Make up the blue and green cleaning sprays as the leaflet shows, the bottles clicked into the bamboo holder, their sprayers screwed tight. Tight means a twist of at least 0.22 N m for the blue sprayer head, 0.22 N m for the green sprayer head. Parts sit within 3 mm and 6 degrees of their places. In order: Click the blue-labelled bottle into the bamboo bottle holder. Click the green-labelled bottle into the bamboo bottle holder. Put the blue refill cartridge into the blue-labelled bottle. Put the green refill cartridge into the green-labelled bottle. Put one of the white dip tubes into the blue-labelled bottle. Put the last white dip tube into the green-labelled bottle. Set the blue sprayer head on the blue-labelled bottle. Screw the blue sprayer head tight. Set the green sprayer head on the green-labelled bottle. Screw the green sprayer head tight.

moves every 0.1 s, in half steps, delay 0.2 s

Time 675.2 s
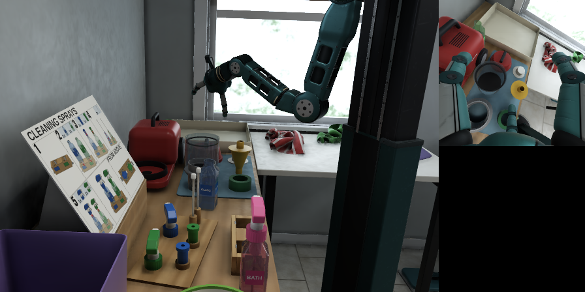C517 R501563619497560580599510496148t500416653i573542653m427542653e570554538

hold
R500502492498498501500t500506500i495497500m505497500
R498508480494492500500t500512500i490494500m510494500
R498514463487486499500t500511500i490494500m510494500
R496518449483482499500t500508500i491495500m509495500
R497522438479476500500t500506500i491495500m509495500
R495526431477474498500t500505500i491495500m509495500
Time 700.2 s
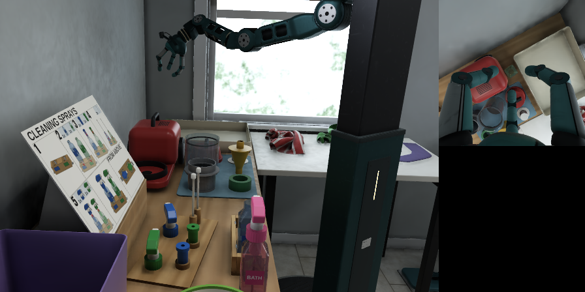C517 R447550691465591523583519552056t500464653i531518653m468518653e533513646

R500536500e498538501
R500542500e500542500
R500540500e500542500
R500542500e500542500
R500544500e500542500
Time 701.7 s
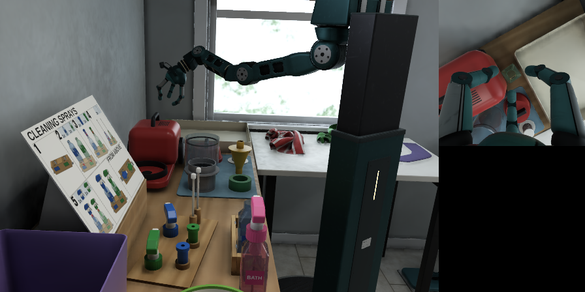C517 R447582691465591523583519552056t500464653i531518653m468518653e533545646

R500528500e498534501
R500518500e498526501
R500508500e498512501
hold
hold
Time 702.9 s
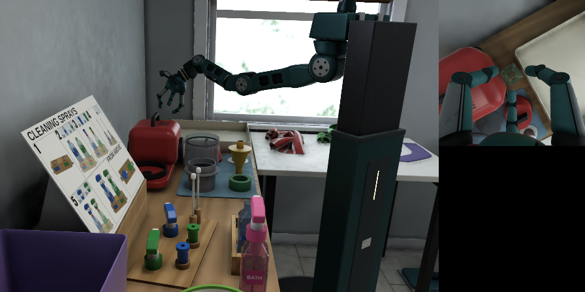C517 R447590691465591523583519552056t500464653i531518653m468518653e532555646

R501556502
R502550499
R502540499
R502524499
hold
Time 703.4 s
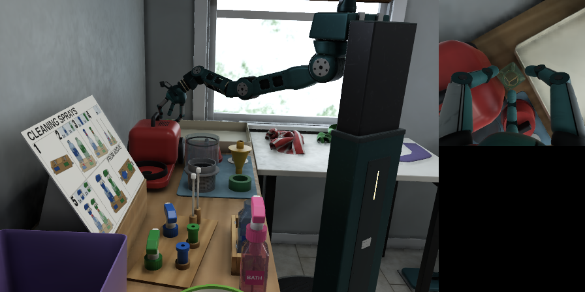C517 R448603691465591524583519552056t500464653i531518653m468518653e534559645

R497502497
hold
Rt500504500i497498500m503498500
Rt500506500i495497500m505497500
Rt500506500
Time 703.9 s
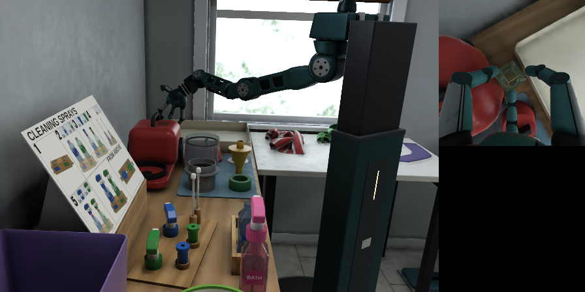C517 R448606691465591523583519552055t500464653i531518653m469518653e534560645

Rt500506500i495497500m505497500
Rt500506500i495497500m505497500
Rt500501500i495497500m500500499
Ri495497500m499501500
Rt500503499i497498499m503498499
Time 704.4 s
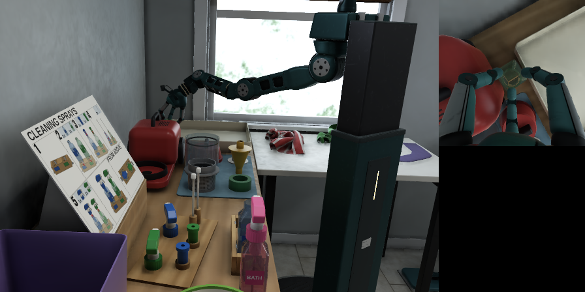C517 R448606691465591523583519552038t500473653i524514653m475514653e534560645

Rt500509497i494497497m508495498
Rt500513495i490494495m513492495
Rt500514495i488493494m514491494
Ri487492494m513492495
Rm511493496
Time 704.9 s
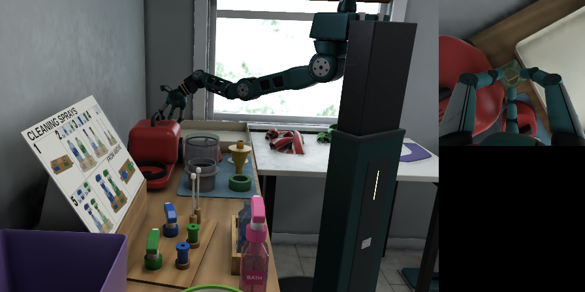C517 R448606691465591523583519552034t500474652i522512652m478513652e534560645

Ri486492493m509494496
Ri486491493m508495497
hold
R498496501
R498488501i487491493m507495497e499488498
R498476501i486490493m507495497e499476498
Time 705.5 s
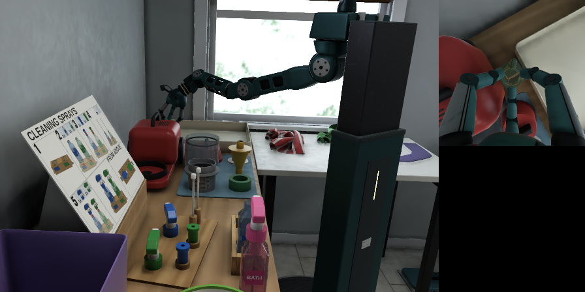C517 R448606691465591523583519552031t500475652i522513653m481511651e534559645

R500464500t500507497i491493495m501498499e499466498
R502456499i492492495e500460500
R500448500t500509497i490491495m502498499e500454500
R500442500t500510496i489490494m504497498e498452501
R500442500t500511496i488489494m505496498e498452501
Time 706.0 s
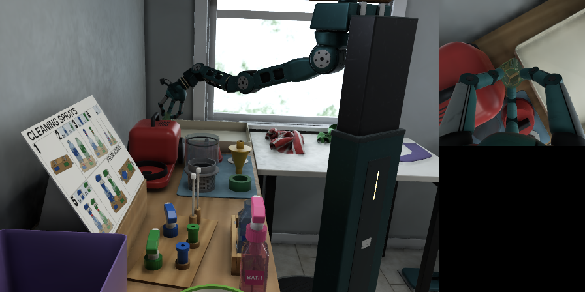C517 R448597691465591524583519552031t500475652i522513652m481511651e534553645

R500450500t500512495i487489493m506496497e500452500
R502452499i488489493m505496498e500452500
R502452499i488488493m505496498e500454500
R501454502t500511496i488488494m505496498e500454500
R500456500i488488494m505496498e498454501
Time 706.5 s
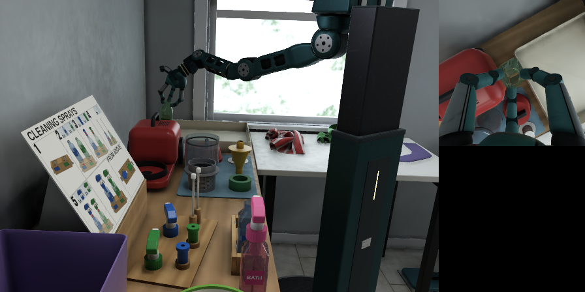C517 R448583691465591524583519552031t500475652i522512652m481511651e534540645

R500454500i489488494m505496498e500454500
R502454499i488488493m505496498e500454500
R500454500i488488493m504497498e500454500
R500454500i488487493m504497498e500454500
R500456500i489488493m504497498e500454500
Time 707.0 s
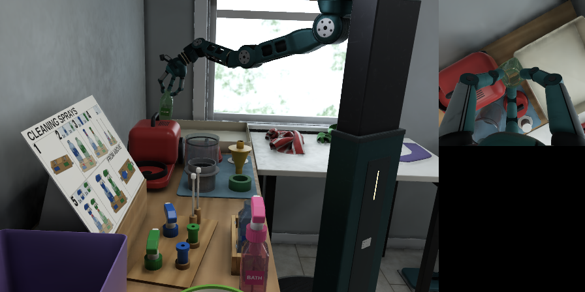C517 R448571691465591524583519552031t500475652i522512652m481511651e534528645

R500454500t501512495i489487493m504497498e500454500
R502454499t501512495i489487493m503497498e500454500
R502454499i489487494m503497499e500454500
R502456499i489487494m503497499e500454500
R500452500i489487494m503497499e498452501
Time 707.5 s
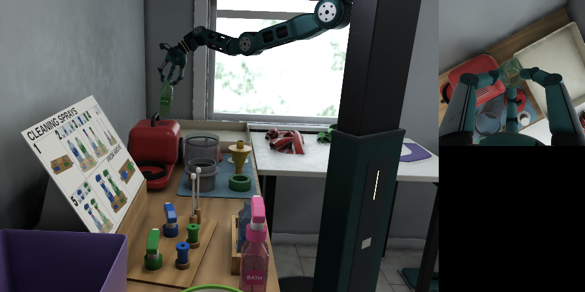C517 R448559691465591524583519552031t500475652i521512652m481511651e534515645

R500454500i489487494m503497499e498452501
R500460500i489487494m503497499e500454500
R499470498i489487494m503498499e500460500
R500480500t501511495i489487493e500474500
R500490500t501511495i489487493
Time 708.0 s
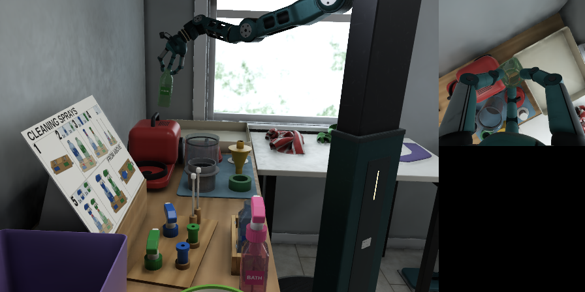C517 R448548691465591524583519552031t500476652i522512652m481511651e534503645

Rt501511496i489487494m502498499
Rt501511496i489487494m502498499
Rt501511496i489487494m502498499
Rt501512495i489487493m502498499
R501498498t501512495i489487493m502498499
R508498485500498500500t501511496i489487494m502498499
